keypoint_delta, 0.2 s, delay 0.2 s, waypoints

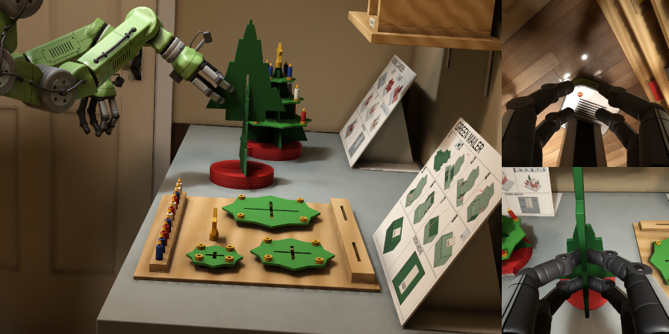R -40 360 1994, 79 60 7, 7 2 -100, 0, tips 18 -8 144, 18 6 143, -18 7 144, -18 -7 143. L -385 515 2203, -1 100 0, 79 0 -61, 26, tips 18 21 146, 18 -21 147, -18 -21 147, -18 21 147. Base. Camera 578, 1 26 97, 100 -6 0

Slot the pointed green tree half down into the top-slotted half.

R500540501500500498500500498t500525484i500463471m500462472r500538470 L500500501497499502505499497t500499500i500500500m500500500r500500500 B501500500
